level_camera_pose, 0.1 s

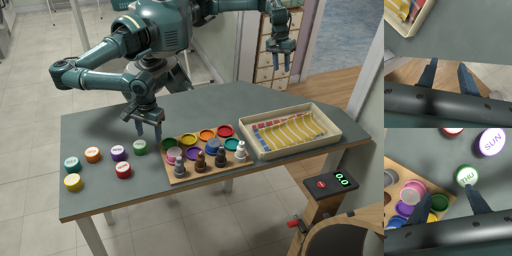R -164 726 769, -2 100 -3, -89 0 46, 64. L 357 679 1114, 18 97 -17, -70 24 67, 39. Base. Camera 822, -2 67 74, 100 2 0
R459681442498600497411500546064 L589670528518597483430524567039 B500500500

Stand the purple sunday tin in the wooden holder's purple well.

R449682442498600497411499546064
